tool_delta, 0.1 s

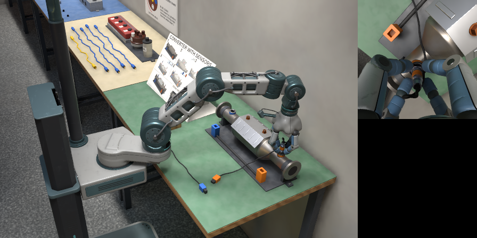R 395 979 1223, 0 100 0, 87 0 49, 29, tips 0 -24 158, 24 0 158, 0 24 158, -24 0 158. Base. Camera 1118, 0 57 82, 100 0 0

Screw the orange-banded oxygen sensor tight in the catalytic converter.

R500500500500500443501t500500500i499500499m500500500r500500500 B500500500
